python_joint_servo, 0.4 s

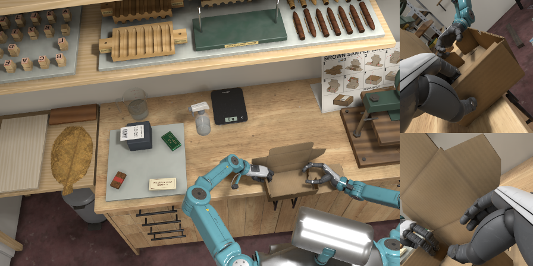R joints 62 50 -101 87 52 35 94, 490 -115 80, -3 99 -10, 99 4 10, 37, tips 15 20 125, 21 73 125, 4 73 125. L joints 90 30 -115 72 -25 42 91, 505 72 43, 0 -24 -97, 1 97 -24, 8, tips 16 -44 121, 21 -67 125, 4 -67 125. Torso joints 377. Base. Camera -240 290 1676, 54 2 -84, -8 -99 -8
right.servo_j([1.076, 0.880, -1.761, 1.525, 0.909, 0.614, 1.640])
right.gripper.move(0.037)
right.move_thumb(0.015, 0.020, 0.125)
right.move_index(0.021, 0.073, 0.125)
right.move_middle(0.004, 0.073, 0.125)
left.servo_j([1.562, 0.517, -2.004, 1.261, -0.432, 0.726, 1.595])
left.gripper.move(0.008)
left.move_thumb(0.016, -0.044, 0.121)
left.move_index(0.021, -0.067, 0.125)
left.move_middle(0.004, -0.067, 0.125)
torso.move(0.377)
base.move(0.000, 0.000, 0.000)

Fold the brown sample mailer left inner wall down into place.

right.servo_j([1.125, 0.921, -1.786, 1.602, 0.957, 0.570, 1.633])
right.gripper.move(0.039)
right.move_thumb(0.013, 0.021, 0.125)
right.move_index(0.021, 0.072, 0.125)
right.move_middle(0.002, 0.073, 0.125)
left.servo_j([1.565, 0.524, -2.005, 1.264, -0.432, 0.726, 1.597])
left.gripper.move(0.000)
left.move_thumb(0.018, -0.058, 0.114)
left.move_index(0.020, -0.050, 0.119)
left.move_middle(0.005, -0.059, 0.122)
